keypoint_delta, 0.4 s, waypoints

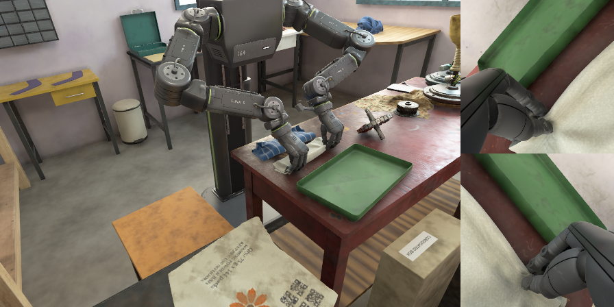R 172 531 775, -2 100 3, 79 4 -61, 0, tips 13 29 105, 19 42 105, 3 42 107, -11 38 102, -24 40 92. L 301 531 888, -3 100 3, -54 -4 84, 0, tips 13 -32 106, 19 -44 106, 3 -43 106, -10 -39 102, -23 -40 92. Base. Camera 1305, -4 52 85, 100 7 0

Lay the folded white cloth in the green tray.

R506477494496500500489500507t501518494i498491496m500494497r500500500l500500500 L505477494498499505497500505t501481493i498512496m501506497r500500500l500499500 B500500500
